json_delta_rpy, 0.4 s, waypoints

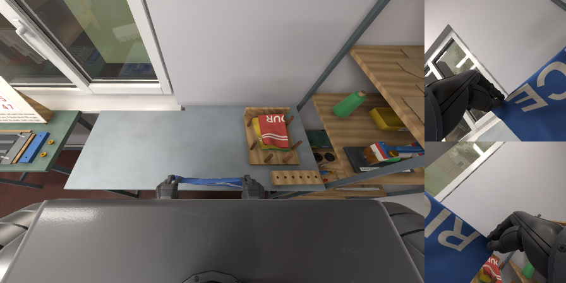R 232 -114 247, 74 -1 -67, 67 0 74, 0, tips 12 30 106, 20 40 105, 6 42 105, -8 36 47, -18 35 43. L 233 129 245, 74 0 -67, -67 0 -74, 0, tips 11 -32 105, 21 -38 104, 2 -41 105, -9 -36 47, -18 -35 43. Base. Head 0 62. Camera 113 0 761, 47 0 -88, 0 -100 0

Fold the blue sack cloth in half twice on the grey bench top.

{"right": {"position": {"x": -58.0, "y": 0.0, "z": -66.0}, "rotation": {"roll": 0.1, "pitch": 2.3, "yaw": 0.0}, "thumb": {"thumb_x": 2.4, "thumb_y": 23.2, "thumb_z": -9.1}, "index": {"index_x": -2.6, "index_y": -8.4, "index_z": -3.6}, "middle": {"middle_x": -1.6, "middle_y": -8.5, "middle_z": -4.7}, "ring": {"ring_x": -0.1, "ring_y": -0.7, "ring_z": 0.5}, "little": {"little_x": 0.5, "little_y": -0.8, "little_z": -0.1}}, "left": {"position": {"x": -58.2, "y": 0.0, "z": -65.6}, "rotation": {"roll": -0.4, "pitch": 2.3, "yaw": 0.0}, "thumb": {"thumb_x": 3.8, "thumb_y": -21.1, "thumb_z": -8.6}, "index": {"index_x": -4.7, "index_y": 8.1, "index_z": -3.3}, "middle": {"middle_x": 2.2, "middle_y": 8.4, "middle_z": -4.6}, "ring": {"ring_x": -0.2, "ring_y": -0.2, "ring_z": -0.4}, "little": {"little_x": 0.4, "little_y": 0.0, "little_z": 0.0}}, "base": {"forward": 0.0, "left": -0.1, "turn_left": 0.0}}
